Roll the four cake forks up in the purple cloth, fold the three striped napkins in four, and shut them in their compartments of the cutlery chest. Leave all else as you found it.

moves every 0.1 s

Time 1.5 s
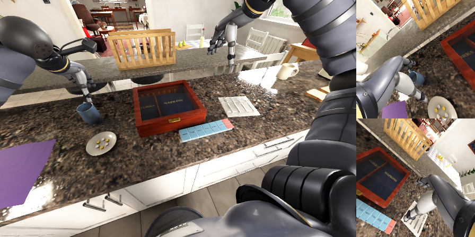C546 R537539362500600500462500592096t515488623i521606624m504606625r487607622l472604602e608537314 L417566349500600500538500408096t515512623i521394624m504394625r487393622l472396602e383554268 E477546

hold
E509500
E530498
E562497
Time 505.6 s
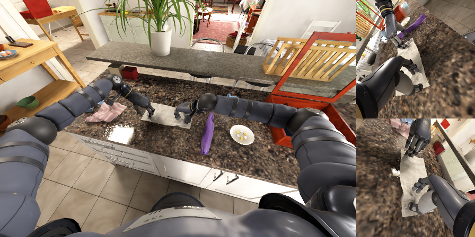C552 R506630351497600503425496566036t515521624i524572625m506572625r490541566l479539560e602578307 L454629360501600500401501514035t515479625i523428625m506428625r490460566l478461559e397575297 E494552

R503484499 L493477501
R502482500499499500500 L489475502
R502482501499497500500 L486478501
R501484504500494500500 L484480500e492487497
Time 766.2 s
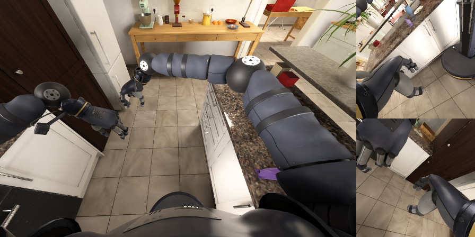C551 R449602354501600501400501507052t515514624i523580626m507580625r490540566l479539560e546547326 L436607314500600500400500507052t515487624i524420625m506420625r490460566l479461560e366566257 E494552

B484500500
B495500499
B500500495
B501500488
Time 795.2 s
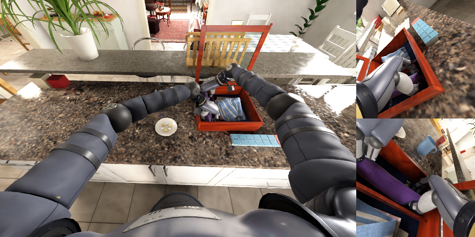C552 R544631396500599513400500503030t515524624i524569626m506569625r490540566l478539560e587572317 L542631350501600501400501502032t515476624i524431625m506426626r490460566l478461560e451576311 E494552

Rm501500500
Lm500501500
L500500499
Lm500502499
Lm500503499
Lm500504499
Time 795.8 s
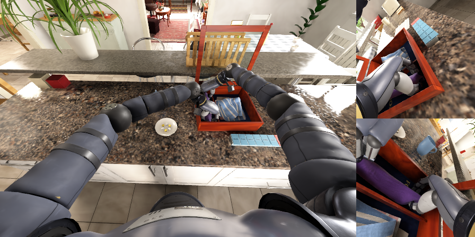C552 R544631396500599513400500503030t515524624i524569626m507569625r490540566l478539560e586572317 L542630350501600501400501502031t515476624i524431625m507428626r490460566l478461560e451576311 E494552

hold
Rm499500500
hold
R499499499
hold
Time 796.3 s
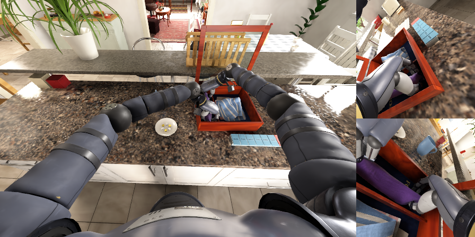C552 R544631395500599513400500503030t515524624i524569626m506569625r490540566l478539560e587572317 L542631350501600500400501502030t515476624i524431625m507431625r490460566l478461560e451576311 E494552

Rm500501500
R499500500 L499500499
hold
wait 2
Rm501502500
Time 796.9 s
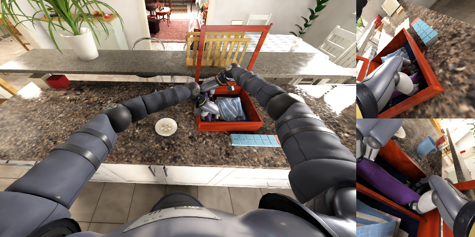C552 R543631395500599513400500503030t515524624i524569626m506569625r490540566l478539560e587572317 L542631350501600501400501502030t515476624i524431625m507431625r490460566l478461560e450576311 E494552

hold
R500497499 L500496500
R499493499 L500491500
R500487500m500501501 L500484500
R500482500 L500479500
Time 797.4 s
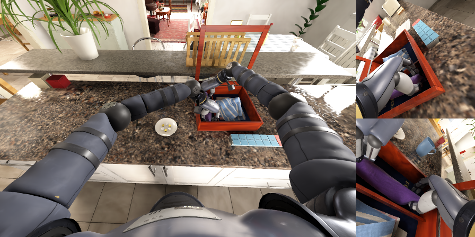C552 R543628395500599513400500503030t515524624i524569626m507570625r490540566l478539560e587570317 L542627350501600500400501502030t515476624i524431625m507431625r490460566l478461560e450575312 E494552

R500479499e507487500 L499476500e498484504
R500479498m500499500 L499475499
R500479498 L499475499
R500480497500499500500 L498476498e497481505
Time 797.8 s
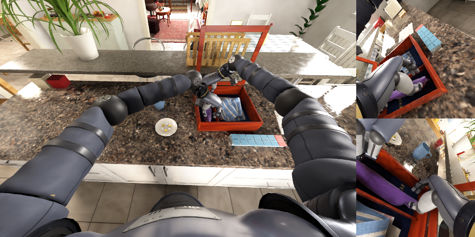C552 R543619395500599513400500503030t515524624i524569626m507570626r490540566l478539560e590566317 L542617350501600501400501502030t515476624i524431625m507431625r490460566l478461560e449569313 E494552

R502480496 L493479497499499501500e490483503
R504481494 L486483494499497501500e482489502
R507484492499501500500 L481487491500496500500e475493501
R511488490498501500500 L479490490500496500500e474495500
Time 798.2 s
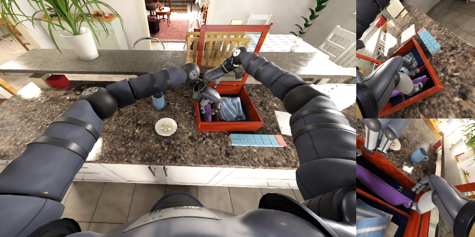C552 R545611392500599513400500502030t515524624i524569626m507570626r490540566l478539560e594562315 L537609347501600500400501499030t515476624i524431625m507431625r490460566l478461560e441563314 E494552

R514492489497500500500 L479492490500496500500e474494499
R516495489496500501500 L479493491500496500500
R517495489496501501500 L479493491499496500500
R516496489497501500500 L479493490499496500500
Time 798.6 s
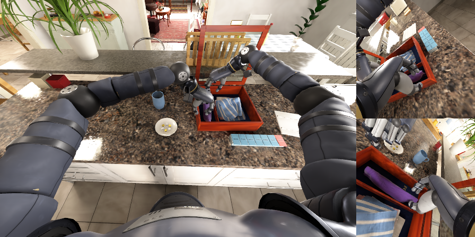C552 R552608387499600508400499503030t515524624i524569626m507570626r490540566l478539560e600561312 L527606343501600500400501493030t515476624i524431625m507431625r490460566l478461560e430561313 E494552

R516495489497500500500 L479492490500496500500
R516495488497500500500 L478492490500496501500
R516495489497500500500 L478492490500496501500
R516496489497500500500 L479493490500496500500
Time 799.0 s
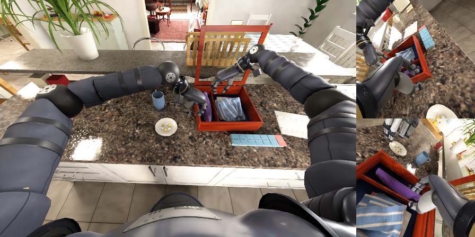C552 R559606382499600504400499504030t515524624i524569626m507570626r490540566l478539560e605561308 L518602339500600501401500486030t515476624i524431625m507431625r490460566l478461560e419558311 E494552

R514496490497500500500 L482494492499496500500e479493493
R511497492 L486495493499497500500
R506498496499501500500 L492497496
L497499498
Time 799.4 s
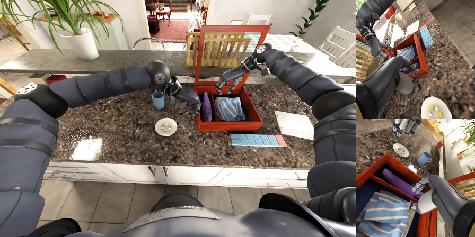C552 R564605379499600501400499504030t515524624i524569626m507570626r490540566l478539560e609560306 L512600336500600500402500482030t515476624i524431625m507431625r490460566l478461560e412556309 E494552

R500500500
hold
hold
R501500499 L496500499500498500500
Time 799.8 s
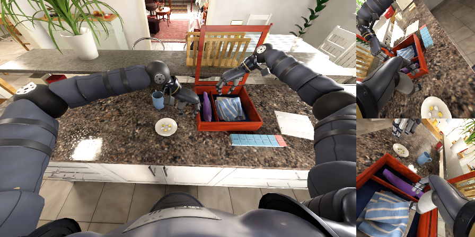C552 R564605379499600501400499505030t515524624i524569626m507570626r490540566l478539560e609560306 L512600336500600500402500482030t515476624i524431625m507431625r490460566l478461560e412556309 E494552

R503501497 L491499496500496500500
R506503495500499500500 L484498493500493500500
R508504494 L479498490500491500500
R510504493e508499493 L475498489500489500500
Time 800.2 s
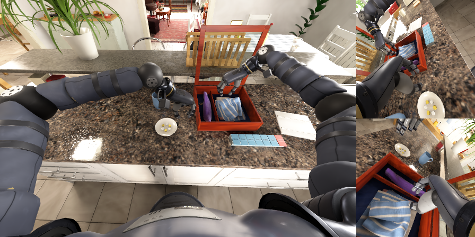C552 R566606377499600501400499504030t515524624i524569626m507570626r490540566l478539560e610561304 L505600333500600500404500473030t515476624i524431625m507431625r490460566l478461560e405555306 E494552

R510504492500499501500e508497494 L474498489500488501500
R511504492e508500493 L474498489500488501500
R511505493 L475498489500489500500
R510505493 L475498489500489500500
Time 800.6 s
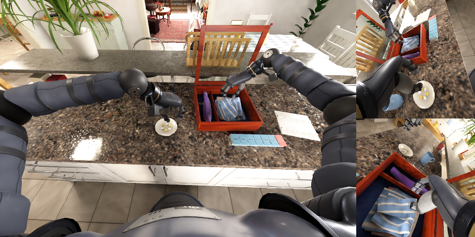C552 R571608374498600500400498503030t515524624i524569626m507570626r490540566l478539560e614560301 L494599329500600500410500456030t515476624i524431625m507431625r490460566l478461560e394554299 E494552

R510504493500499501500 L474498490500489500500e478494482
R510504493 L474499489500489500500
R510505492 L474498489500489500500
R510505492499500501500 L475498489499489501500
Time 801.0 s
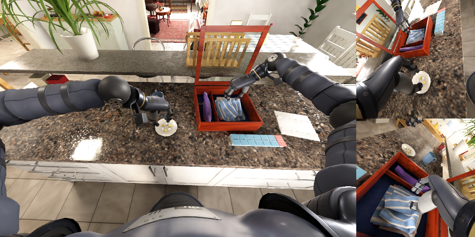C552 R575611371498600500400498502030t515524624i524569626m507570626r490540566l478539560e617561297 L483598324500600500419501442030t515476624i524431625m507431625r490460566l478461560e385553291 E494552

R510504493 L475498490499489501500
R510505493500499501500 L474500492500489500500
R510506493 L473501493500489500500
R510506493 L472502493500490501500
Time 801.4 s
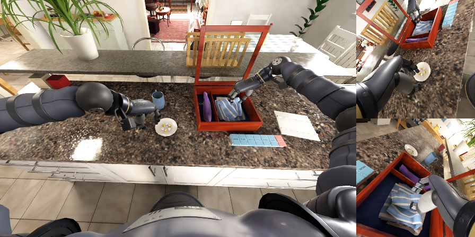C552 R579613368496600500400496501030t515524624i524569626m507570626r490540566l478539560e619562294 L472598321500600500430500429030t515476624i524431625m507431625r490460566l478461560e376553281 E494552

R508507493500499500500 L473501494500490501500
R507509494 L473501495500490500500
R507510494 L473502495500491500500
R505510495 L473502495499491500500
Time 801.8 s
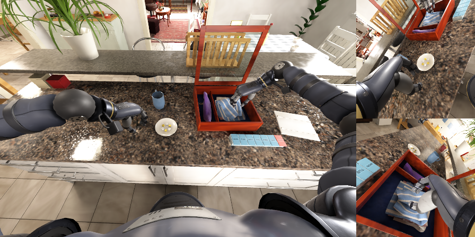C552 R583617365496600500400496500030t515524624i524569626m507570626r490540566l478539560e621564292 L460599318500600500441500419030t515476624i524431625m507431625r490460566l478461560e370553269 E494552

R503511496 L473502494499490500500
R503513497 L473502494500490500500
R502513497 L473502495500490500500
R502513497 L473501495500490501500
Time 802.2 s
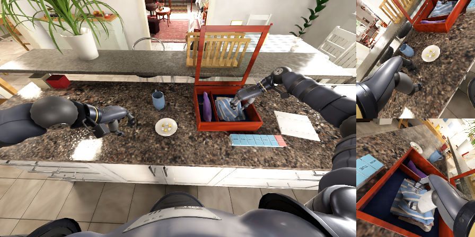C552 R584622363496600500400496500030t515524624i524569626m507570626r490540566l478539560e622565291 L448600316500600500454500411030t515476624i524431625m507431625r490460566l478461560e365554257 E494552

R501513498 L473501495500490501500
R501511499 L476501495500492500500
R500508500 L482502496500494500500
R500505500 L489501498500496500500
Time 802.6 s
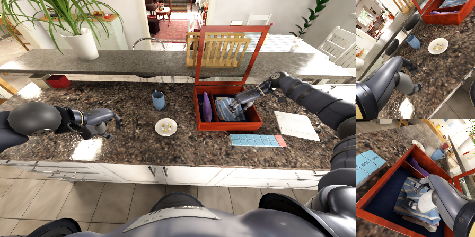C552 R584627363496600500400496500030t515524624i524569626m507570626r490540566l478539560e622567290 L438600314500600500465500406030t515476624i524431625m507431625r490460566l478461560e362554246 E494552

hold
hold
hold
hold
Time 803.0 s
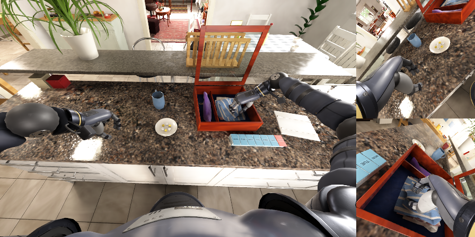C552 R584627363496600500400496500030t515524624i524569626m507570626r490540566l478539560e622567290 L437600314500600500467500406030t515476624i524431625m507431625r490460566l478461560e362554245 E494552

hold
R500500500
R500502500
hold
hold
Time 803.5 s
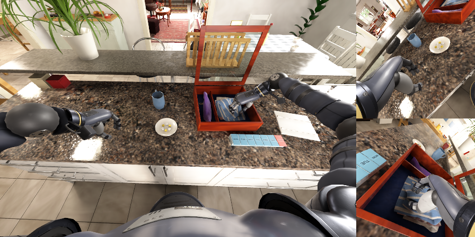C552 R584628363496600500400496500030t515524624i524569626m507570626r490540566l478539560e621568290 L437600314500600500467500406030t515476624i524431625m507431625r490460566l478461560e362554245 E494552

R500501500
R500502500
R499502500
R499502500
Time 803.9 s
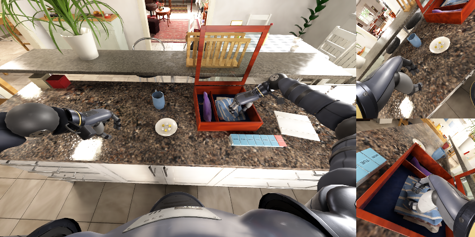C552 R584629363496600500400496500030t515524624i524569626m507570626r490540566l478539560e621568291 L437600314500600500467500406030t515476624i524431625m507431625r490460566l478461560e362554245 E494552

R500503500
R500503500
R500502500
R500502500
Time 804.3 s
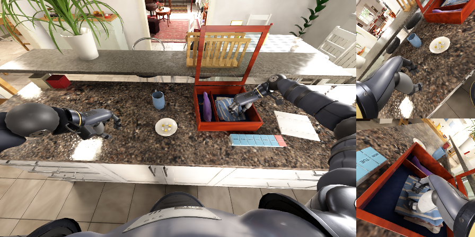C552 R584630363496600500400496500030t515525624i524569626m507570626r490540566l478539560e621568291 L437600314500600500467500406030t515476624i524431625m507431625r490460566l478461560e362554245 E494552

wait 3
Rt500499500
R500501500t500491500i500509500m500508499
R498502500t500482500i500517500m500517499
R497502500t500475500i500523500m500523500
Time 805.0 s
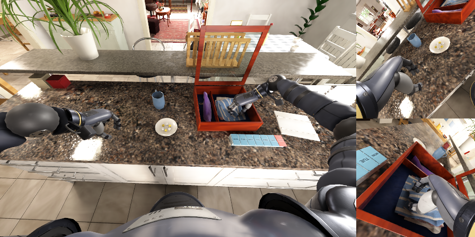C552 R584630363496600500400496500044t515518624i524577626m507577625r490540566l478539560e621569291 L437600314500600500467500406030t515476624i524431625m507431625r490460566l478461560e362554245 E494552

R497502500t500476499
R498502500t500481498
R498503500t500488498
R497503499
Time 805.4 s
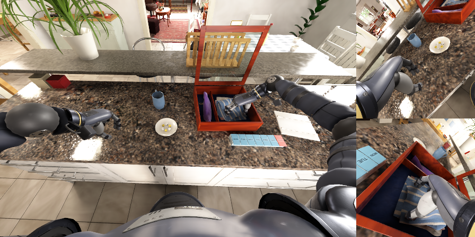C552 R583631363496600500400496500086t515493623i524594626m507593626r490540566l478539560e621569291 L437600314500600500467500406030t515476624i524431625m507431625r490460566l478461560e362554245 E494552

R497503499t500498500
R498502500t500501501m499501500
R497502500t500511502i499498500m499498500r500500499
R497503500t501520503i499494501m500494500r500500497l501500498
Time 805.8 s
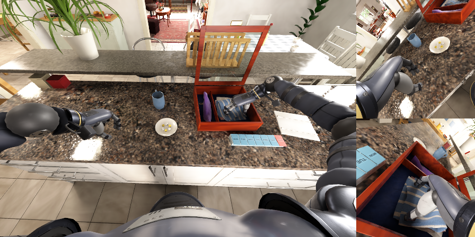C552 R581631363496600500400496500087t515491623i524593626m506593625r490540566l478539560e621569291 L437600314500600500467500406030t515476624i524431625m507431625r490460566l478461560e362554245 E494552

R497503500t501527502i499491501m500490499
R497503500t501523501i500492500r500500497l501501497
R497504500t501513500i500496500m500495500r500500497
R497504500t500505499i500497499m500498500r500500497l501500498
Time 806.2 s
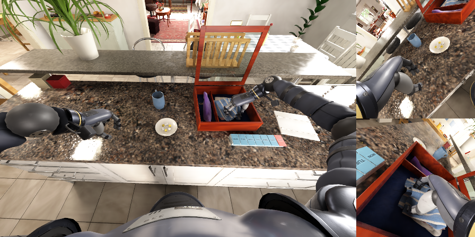C552 R580631363497600500400497500057t515512625i523585626m506584625r490540562l479540557e621569292 L437600314500600500467500406030t515476624i524431625m507431625r490460566l478461560e362554245 E494552

R497504500i500498499m500498500r500500497l500500498
R497503500t500501499m500498500r500500497l500500498
R497503500t500502500i500498500m500497500r500501498l500500498
R497503500i500498500l500501499
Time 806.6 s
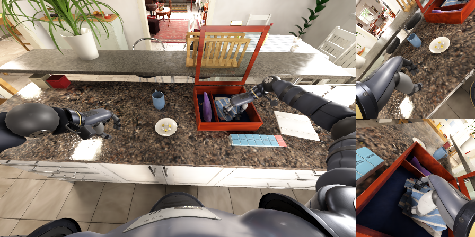C552 R579631363497600500400497500056t515510624i523583625m506582625r490540559l479540554e620569292 L437600314500600500467500406030t515476624i524431625m507431625r490460566l478461560e362554245 E494552

R496503500r499501501l500500501
Rt500502500r499501502l500500502
Rr500500503
Rr500500503l501499502
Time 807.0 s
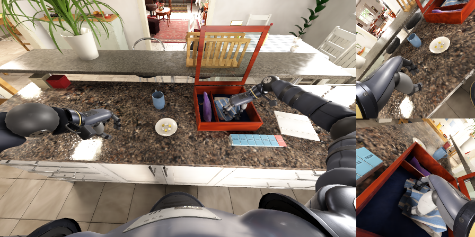C552 R578631363496600500400496500056t515509625i523581625m506580625r490541561l478540555e620569292 L437600314500600500467500406030t515476624i524431625m507431625r490460566l478461560e362554245 E494552

hold
Rt500502500r500500502l500499502
hold
Rl500500501
Rr500500501
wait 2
Rt498494501
Rt498493500
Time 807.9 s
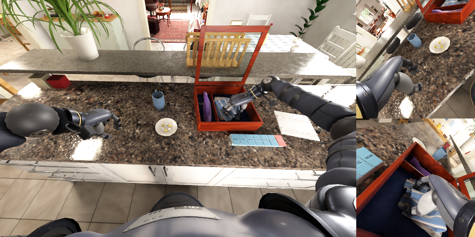C552 R578631363496600500400496500057t515508625i523581625m506580625r490541564l479539558e620569292 L437600314500600500467500406030t515476624i524431625m507431625r490460566l478461560e362554245 E494552

Rt498492500
Rt498490499
hold
Rt499492499
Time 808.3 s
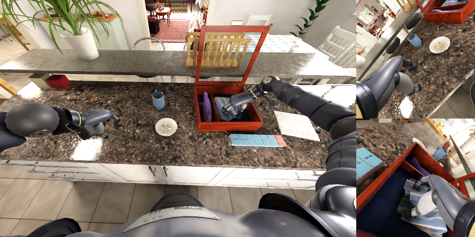C552 R578631363496600500400496500066t513499625i523581625m506580625r490541564l479539558e620569292 L437600314500600500467500406030t515476624i524431625m507431625r490460566l478461560e362554245 E494552

Rt499493499
Rt499493499
Rt499493498
Rt499492498
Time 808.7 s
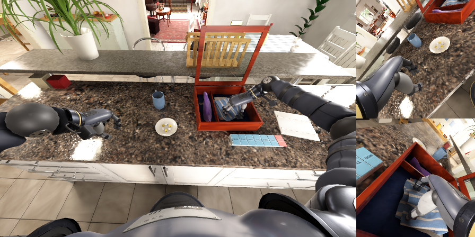C552 R578631363496600500400496500074t511491624i523581625m506580625r490541564l479539558e620570292 L437600314500600500467500406030t515476624i524431625m507431625r490460566l478461560e362554245 E494552

R501503500
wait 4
Rt500497499
hold
hold
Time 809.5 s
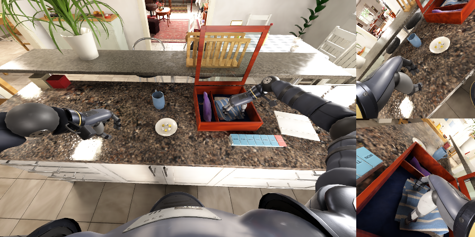C552 R578632363496600500400496500082t510483621i523581625m506580625r490541564l479539558e620570292 L437600314500600500467500406030t515476624i524431625m507431625r490460566l478461560e362554245 E494552

hold
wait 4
R500496500
R501491500
R501484500500500501500
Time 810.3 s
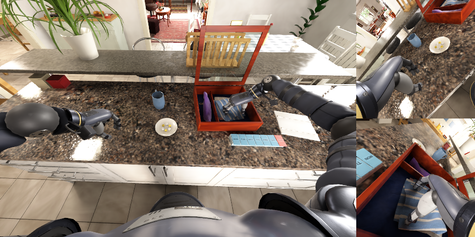C552 R578630363496600500400496500083t510483621i523581625m506580625r490541564l479539558e620569291 L437600314500600500467500406030t515476624i524431625m507431625r490460566l478461560e362554245 E494552

R502478499
R504475498
R504480497
hold
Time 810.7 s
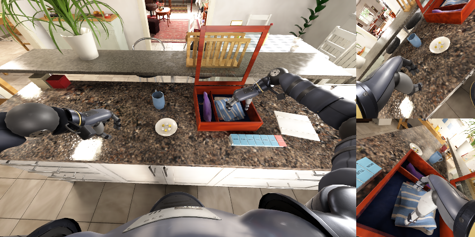C552 R579621363495600500400495500083t510483621i523581625m506580625r490541564l479539558e622566290 L437600314500600500467500406030t515476624i524431625m507431625r490460566l478461560e362554245 E494552

R501498500
hold
R500500500
R500501499500499500500
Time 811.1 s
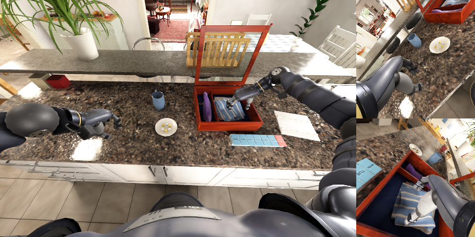C552 R580620362495600500400495500083t510483621i523581625m506580625r490541564l479539558e622566290 L437600314500600500467500406030t515476624i524431625m507431625r490460566l478461560e362554245 E494552

R500503498500497500500
R500505498500494499500
R500507497500492499500
R500508497500491499500
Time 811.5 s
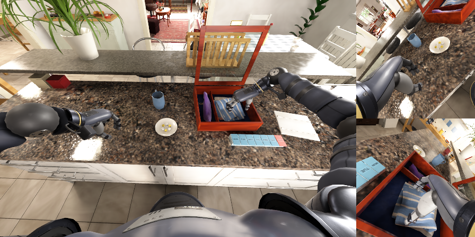C552 R580622361496600500400496492083t510483621i523581625m506580625r490541564l479539558e621567291 L437600314500600500467500406030t515476624i524431625m507431625r490460566l478461560e362554245 E494552

R500508496500490499500
R501509496500490499500
R500511497500491500500
R500512498500494500500
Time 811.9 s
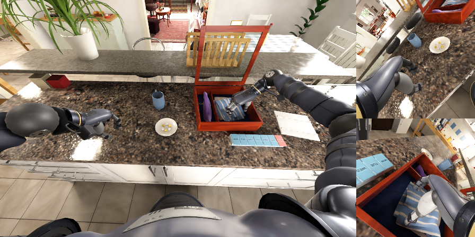C552 R580626360497600499402497478083t510483621i523581625m506580625r490541564l479539558e619569294 L437600314500600500467500406030t515476624i524431625m507431625r490460566l478461560e362554245 E494552

R501513499
R500512499
R500509500
R500505500
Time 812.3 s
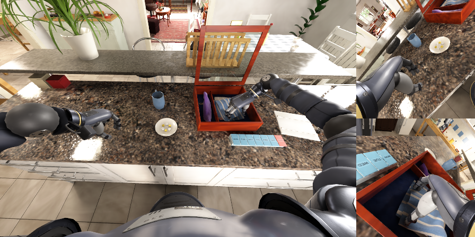C552 R580631360497600499403497476083t510483621i523581625m506580625r490541564l479539558e618571294 L437600314500600500467500406030t515476624i524431625m507431625r490460566l478461560e362554245 E494552

hold
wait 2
R500501500
R500502500
R500503500
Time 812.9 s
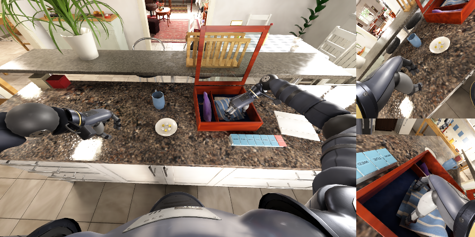C552 R580632360497600499403497476082t510483621i523581625m506580625r490541564l479539558e618571294 L437600314500600500467500406030t515476624i524431625m507431625r490460566l478461560e362554245 E494552

R500503500
R500503500m500501501
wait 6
R501503500
hold
hold
Ri498508500m498508501
hold
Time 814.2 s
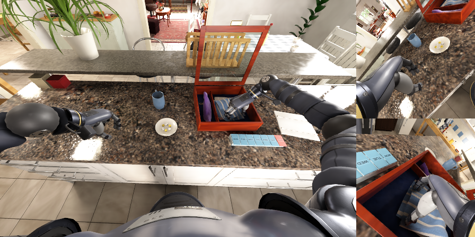C552 R580632360496600500403496476083t510482621i523582625m506579624r490541564l479539558e618571294 L437600314500600500467500406030t515476624i524431625m507431625r490460566l478461560e362554245 E494552

Rm498509501
R500503500i499504500m499509501
Rm500509501
Ri500503500m500509500
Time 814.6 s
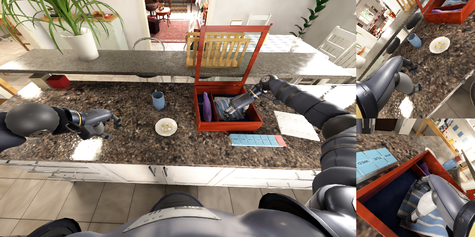C552 R580632360496600500403496476091t510483621i521590625m504586624r490541564l479539558e618571294 L437600314500600500467500406030t515476624i524431625m507431625r490460566l478461560e362554245 E494552

Ri500503500m500509500
hold
Ri500502500
Ri500502500
Rm500504501
Ri500502500
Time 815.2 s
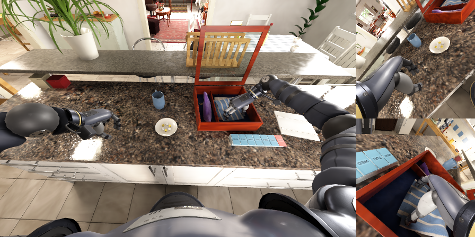C552 R580632360497600499403497476095t510483621i521595625m504592624r490541564l479539558e618571294 L437600314500600500467500406030t515476624i524431625m507431625r490460566l478461560e362554245 E494552

R500500500500500500500
R500497501i500502500m500504501
R500494501m500504501
R499488502500500499500i500502500
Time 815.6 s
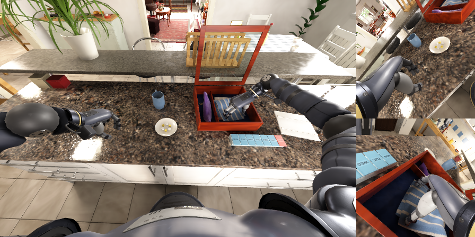C552 R580630360497600499403497476096t510483621i521597625m504596625r490541564l479539558e618571294 L437600314500600500467500406030t515476624i524431625m507431625r490460566l478461560e362554245 E494552

R500482502i500502500
R500479502
R500480503
R500488502499500500500
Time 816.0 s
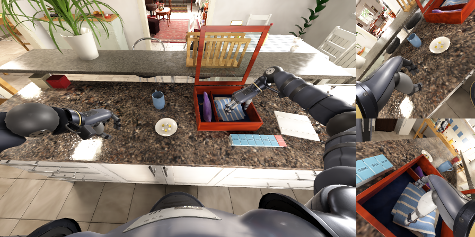C552 R580622361497600500403497476096t510483621i521599625m504597626r490541564l479539558e618568295 L437600314500600500467500406030t515476624i524431625m507431625r490460566l478461560e362554245 E494552

hold
R500500500
hold
R500498500 L500498500
R500493500e500493500 L500493500e500493500
